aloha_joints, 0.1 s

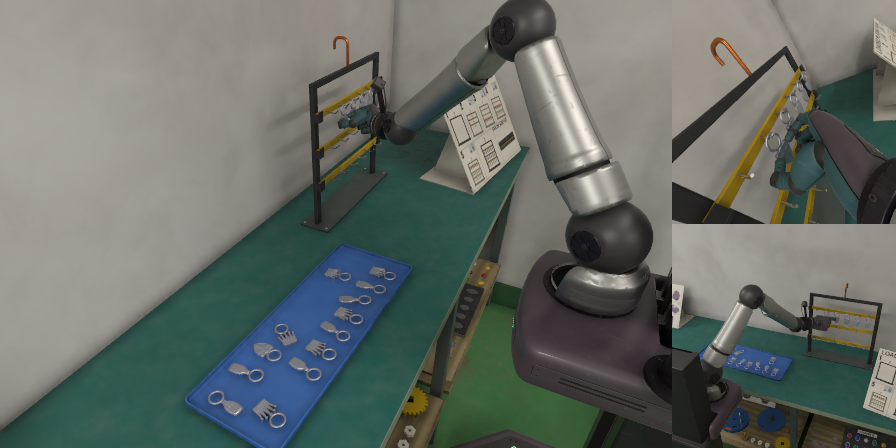R joints 32 41 5 92 20 -32 59, 689 -343 1064, 95 0 -32, 1 -100 3, 17, tips 18 25 107, 18 67 107, 6 45 62, -10 43 56, -22 42 51. Torso joints 675. Base. Camera 148 719 1496, 40 -74 -54, -89 -46 -1
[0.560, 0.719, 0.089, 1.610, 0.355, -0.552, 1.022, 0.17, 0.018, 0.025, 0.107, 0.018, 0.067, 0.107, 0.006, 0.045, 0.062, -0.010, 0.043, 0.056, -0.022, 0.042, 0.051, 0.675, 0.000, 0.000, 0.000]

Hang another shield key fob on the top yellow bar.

[0.560, 0.719, 0.089, 1.610, 0.355, -0.551, 1.022, 0.02, 0.018, 0.033, 0.104, 0.019, 0.059, 0.104, 0.007, 0.044, 0.063, -0.010, 0.043, 0.056, -0.022, 0.042, 0.051, 0.675, 0.000, 0.000, 0.000]
